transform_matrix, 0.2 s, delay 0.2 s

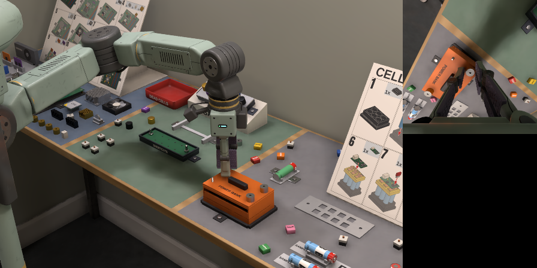R 485 -430 74, 0 0 -100, 95 32 0, 23. Base. Camera -648 -953 856, 78 40 -49, 43 -90 -5
matrix: -0.321 0.947 -0.001 0.485 0.947 0.321 0.000 -0.430 0.000 -0.001 -1.000 0.074; gripper: 0.023
base: 0.000 0.000 0.000

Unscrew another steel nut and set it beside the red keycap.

matrix: -0.416 0.909 -0.001 0.484 0.909 0.416 -0.001 -0.430 -0.001 -0.001 -1.000 0.074; gripper: 0.008
